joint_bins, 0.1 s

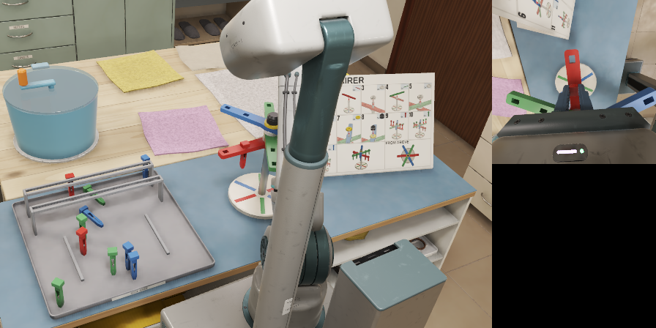R joints 22 37 -20 88 14 58 43, 518 -333 1045, 0 0 -100, -100 -1 0, 17. Torso joints 588. Base. Camera -497 534 1901, 65 -46 -60, -51 -85 10

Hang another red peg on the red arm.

128 128 128 128 128 128 128 0 128 128 128 128
